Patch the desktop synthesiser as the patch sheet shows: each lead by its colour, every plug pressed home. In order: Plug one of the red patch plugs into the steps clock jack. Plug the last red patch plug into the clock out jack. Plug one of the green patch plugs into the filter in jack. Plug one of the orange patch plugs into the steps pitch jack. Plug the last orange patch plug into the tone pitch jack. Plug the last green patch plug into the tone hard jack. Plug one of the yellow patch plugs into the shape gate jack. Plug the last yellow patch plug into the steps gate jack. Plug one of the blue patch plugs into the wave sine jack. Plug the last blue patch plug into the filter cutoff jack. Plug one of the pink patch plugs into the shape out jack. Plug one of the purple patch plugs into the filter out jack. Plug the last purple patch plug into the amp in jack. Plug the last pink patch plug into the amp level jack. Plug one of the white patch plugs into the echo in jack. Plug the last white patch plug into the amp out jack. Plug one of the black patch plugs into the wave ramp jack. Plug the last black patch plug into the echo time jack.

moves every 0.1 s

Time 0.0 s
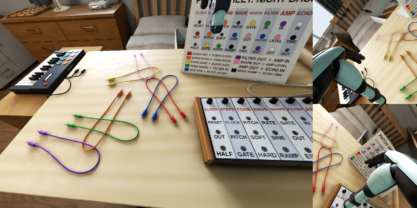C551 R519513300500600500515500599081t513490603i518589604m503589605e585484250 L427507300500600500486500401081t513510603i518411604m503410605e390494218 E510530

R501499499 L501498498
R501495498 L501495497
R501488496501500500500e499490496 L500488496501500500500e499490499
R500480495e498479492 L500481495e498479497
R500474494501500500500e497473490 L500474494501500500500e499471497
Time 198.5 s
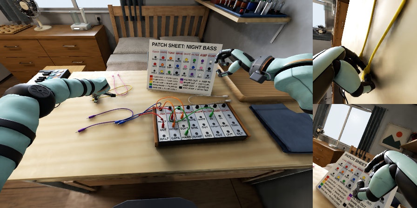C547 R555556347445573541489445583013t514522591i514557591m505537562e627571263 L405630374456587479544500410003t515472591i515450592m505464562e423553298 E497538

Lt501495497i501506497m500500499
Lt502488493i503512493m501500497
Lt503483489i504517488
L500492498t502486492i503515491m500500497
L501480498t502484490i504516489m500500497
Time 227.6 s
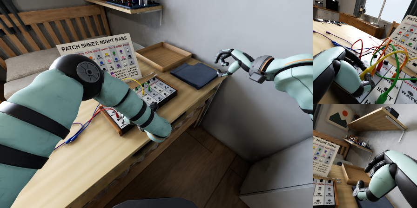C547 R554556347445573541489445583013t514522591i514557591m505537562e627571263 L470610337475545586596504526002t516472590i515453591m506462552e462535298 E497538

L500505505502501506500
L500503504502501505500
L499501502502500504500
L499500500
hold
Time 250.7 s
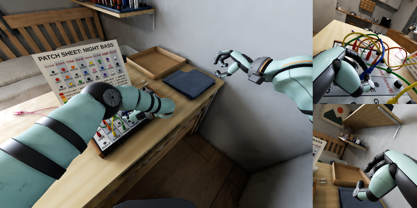C547 R554557348445573541489445583013t514522591i514557591m505537562e627572263 L463612337426541553558500582001t514471590i518453592m506462552e468550297 E497538

hold
L498499498
hold
hold
L499498499
hold
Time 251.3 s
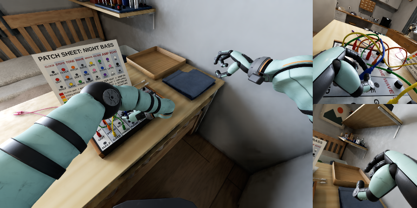C547 R554557348445573541489445583013t514522591i514557591m505537562e627572263 L463612337426541553558500582001t514471590i518453592m506462552e468550297 E497538

hold
hold
hold
Lt503491496m500500501
hold
hold
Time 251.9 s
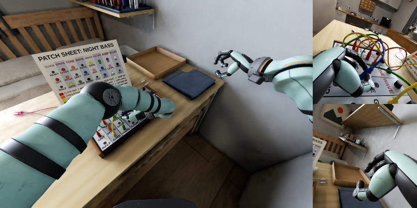C547 R554557348445573541489445583013t514522591i514557591m505537562e627572263 L463612337426541553558500582001t515471590i518453592m506462553e468550297 E497538

hold
hold
hold
hold
hold
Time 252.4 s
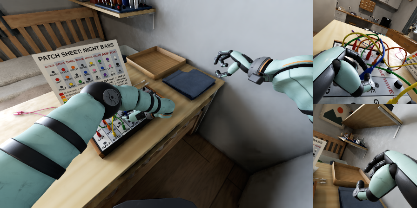C547 R554557348445573541489445583013t514522591i514557591m505537562e627572263 L463612337426541553558500582001t515471590i518453592m506462553e468550297 E497538

hold
hold
hold
L499499500501500500500
L500499501
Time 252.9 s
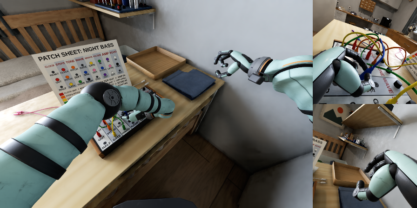C547 R554557348445573541489445583013t514522591i514557591m505537562e627572263 L463612337426541553558499582001t515471590i518453592m506462553e468550297 E497538

L500498501502500499500
L500498501503500498500
L499498501
L499498500501500499500
hold
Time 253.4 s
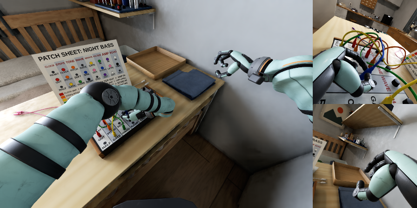C547 R554557348445573541489445583013t514522591i514557591m505537562e627572263 L463612338426541554557495582001t515471590i518453592m506462553e468550297 E497538

L499499499
hold
hold
hold
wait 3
L496500498
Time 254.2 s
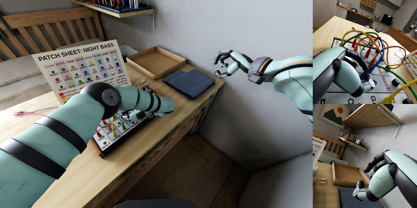C547 R554557348445573541489445583013t514522591i514557591m505537562e627572263 L463612338426541554557495582002t515471590i518453592m506462553e468550297 E497538

L494501498
L495501498
L497501498
L497501498
L497501498
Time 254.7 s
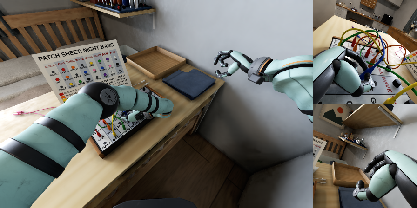C547 R554557348445573541489445583013t514522591i514557591m505537562e627572263 L461614338426541554557495582002t515471590i518453592m506462553e466551297 E497538

L498501498
hold
hold
L500499499t503491495
L501498498
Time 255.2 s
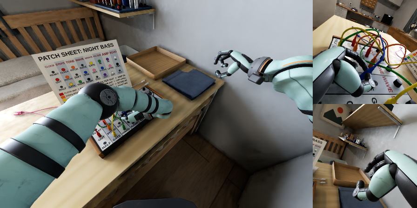C547 R554557348445573541489445583013t514522591i514557591m505537562e627572264 L461614338426541554557495582002t516471590i518453592m506462553e466551297 E497538

L502498497
L502498497
L502498496
L503498496t501489494i500511493
L503498496t501490495i500510494
